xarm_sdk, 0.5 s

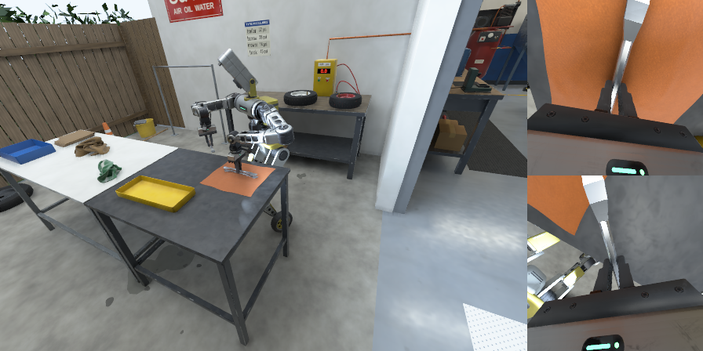R 389 25 122, 0 0 -100, 98 -17 0, 12. L 322 292 30, 0 0 -100, 86 52 0, 12. Base. Camera 734 1357 701, -40 -74 -54, -85 51 -7
right.set_servo_cartesian([388.6, 24.6, 121.8, -180.0, 0.1, 80.0])
right.set_gripper_position(95)
left.set_servo_cartesian([321.8, 292.2, 30.0, -179.8, -0.1, 121.0])
left.set_gripper_position(95)
base.move(0.0, 0.0, 0.0)

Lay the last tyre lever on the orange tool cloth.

right.set_servo_cartesian([388.6, 24.6, 122.3, -180.0, 0.0, 80.0])
right.set_gripper_position(0)
left.set_servo_cartesian([321.8, 292.2, 25.0, -179.8, -0.1, 121.0])
left.set_gripper_position(203)
base.move(-0.1, 0.0, 0.0)
